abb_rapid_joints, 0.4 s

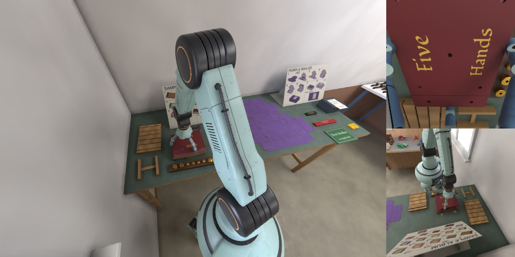R joints 16 29 121 2 24 -139, 391 -120 66, 0 -1 -100, -52 86 -1, 142, tips 0 -89 142, 77 43 143, -76 42 143. Torso joints 302. Base. Head -43 50. Camera 27 157 731, 47 -45 -76, -69 -73 0
MoveAbsJ [16.0,29.0,120.6,2.2,24.5,-139.0], vmax, fine, tool0;
g_MoveTo 142.1;
Set_thumb [0.0,-89.4,142.4];
Set_index [76.8,43.3,142.7];
Set_middle [-75.7,42.4,143.2];
Set_torso [302.0];
Set_base [0.0,0.0,0.0];
Set_head [-43.4,49.6];

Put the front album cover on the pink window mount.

MoveAbsJ [15.4,29.2,120.4,2.3,24.4,-138.4], vmax, fine, tool0;
Set_thumb [1.0,-81.1,146.0];
Set_index [69.6,35.6,146.7];
Set_middle [-71.1,38.7,146.0];
Set_head [-43.3,49.5];
